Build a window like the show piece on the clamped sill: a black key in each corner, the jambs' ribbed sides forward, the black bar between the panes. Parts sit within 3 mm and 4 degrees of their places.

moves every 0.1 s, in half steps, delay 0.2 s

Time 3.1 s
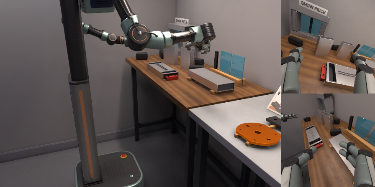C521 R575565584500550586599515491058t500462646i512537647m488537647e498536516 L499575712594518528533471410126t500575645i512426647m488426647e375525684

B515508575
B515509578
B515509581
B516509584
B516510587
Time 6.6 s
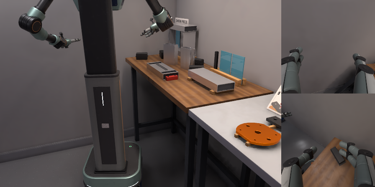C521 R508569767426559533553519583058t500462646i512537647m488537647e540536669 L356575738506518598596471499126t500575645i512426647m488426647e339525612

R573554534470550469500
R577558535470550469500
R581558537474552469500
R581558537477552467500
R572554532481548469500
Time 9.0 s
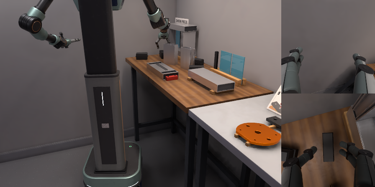C521 R546599785496594534599500511058t500462646i512537647m488537647e529534688 L356575738506518598596471499126t500575645i512426647m488426647e339525612

R500538500500500500500t500512500i500488500m500488500
R501530498i500492500m500492500
R501518498t500510497i500493498m500493498
Rt500521492i500484495m500484495
Rt500526489i500480493m500480493
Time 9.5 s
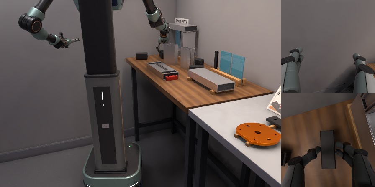C521 R546609785497594534600500510036t500473646i512526647m488526647e526533691 L356575738506518598596471499126t500575645i512426647m488426647e339525612

Rt500529487i500477492m500477492
Rt500531485i500475491m500475491
Rt500532485i500474491m500474491
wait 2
R499494497
R497486495498502499500
R491470482496508501500
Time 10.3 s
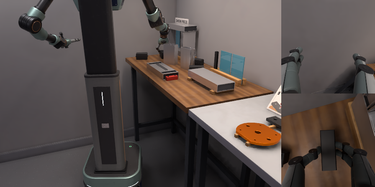C521 R546610785497594534600500510030t500477644i512524646m488524646e526533692 L356575738506518598596471499126t500575645i512426647m488426647e339525612

R482458465496514501500
R471450440492522499500
R464448423490530499500
R458446409490538499500
R456446397490542499500
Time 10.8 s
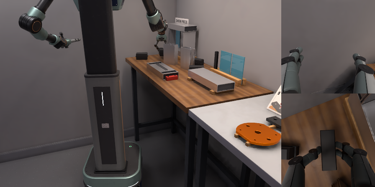C521 R541601776501596529600499497030t500477644i512524646m488524646e526538682 L356575738506518598596471499126t500575645i512426647m488426647e339525612

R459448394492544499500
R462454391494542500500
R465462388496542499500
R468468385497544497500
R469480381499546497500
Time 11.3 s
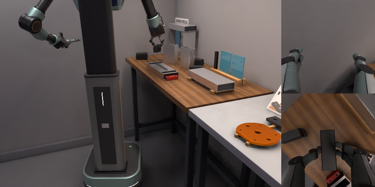C521 R531588749512597521592497461030t500477644i512524646m488524646e525545660 L356575738506518598596471499126t500575645i512426647m488426647e339525612

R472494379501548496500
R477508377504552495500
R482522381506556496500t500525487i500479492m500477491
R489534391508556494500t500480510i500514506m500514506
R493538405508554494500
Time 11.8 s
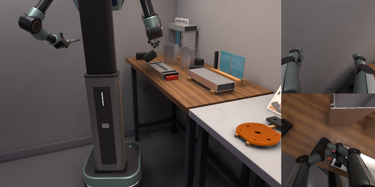C521 R524586717524596515566496425000t500501634i512505640m488505640e519546634 L356575738506518598596471499126t500575645i512426647m488426647e339525613

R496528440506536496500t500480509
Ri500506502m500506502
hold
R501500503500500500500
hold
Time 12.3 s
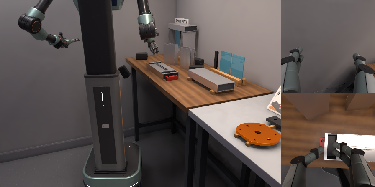C521 R523592701531594512540498408022t500480645i512519646m488519646e509542616 L356575737506518598596471499126t500575645i512426647m488426647e339525612

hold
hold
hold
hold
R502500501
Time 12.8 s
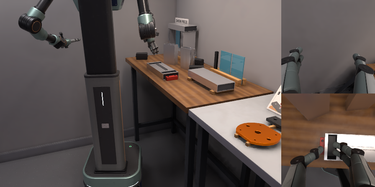C521 R523592701531594512539498408023t500479645i512519646m488519646e508542616 L356575737506518598596471499126t500575645i512426647m488426647e339525612

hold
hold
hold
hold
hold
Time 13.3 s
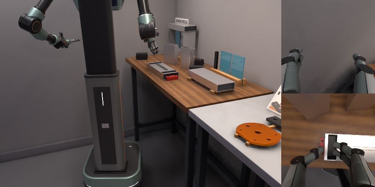C521 R523592702531594512540498408023t500479645i512519646m488519646e508542616 L356575738506518598596471499126t500575645i512426647m488426647e339525612

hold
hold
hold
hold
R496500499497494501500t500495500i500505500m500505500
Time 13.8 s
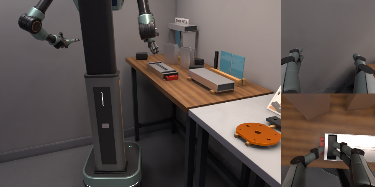C521 R523592701531594512540498408023t500479645i512519646m488519646e508542616 L356575738506518598596471499126t500575645i512426647m488426647e339525612

R490502499495486503500t500487500i500513500m500513500
R480506498492472506500t500480500i500521500m500521500
R470508496489460509500t500475500i500525500m500525500
R462510494487450513500t500473500i500527500m500527500
R456510494487442515500
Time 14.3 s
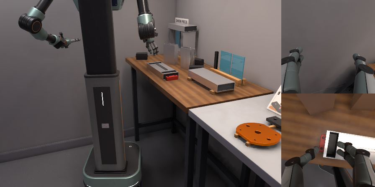C521 R520593701527596511552496415053t500464645i512534647m488535647e507542615 L356575738506518598596471499126t500575645i512426647m488426647e339525612

R453510495489438515500
R453510495491436516500
R453512495493438515500i500502500
R451512495495436515500m500501500
R452512493497436516500
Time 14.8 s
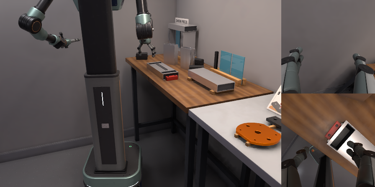C521 R508596700508599511589498454099t500441645i512557647m488557647e504542614 L356575738506518598596471499126t500575645i512426647m488426647e339525612

R452510493501438517500
R451512495503438516500
R451514495507436517500
R451514495510436516500
R451514495512438516500
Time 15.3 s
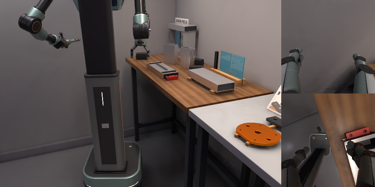C521 R494600699489599510599510510100t500441645i512558647m488558647e499541614 L356575738506518598596471499126t500575645i512426647m488426647e339525612

R449516494515440518500
R451518495518440516500
R451520495522440516500
R451520495524442516500
R452524493526442517500
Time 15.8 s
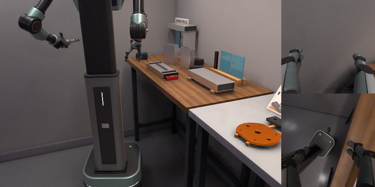C521 R480604697469594511576518563100t500441645i512558647m488558647e495541612 L356575738506518598596471499126t500575645i512426647m488426647e339525612

R452526493529444516500
R460526493529452514500
R466524495526460511500
R478516497518472508500
R485510499513482506500
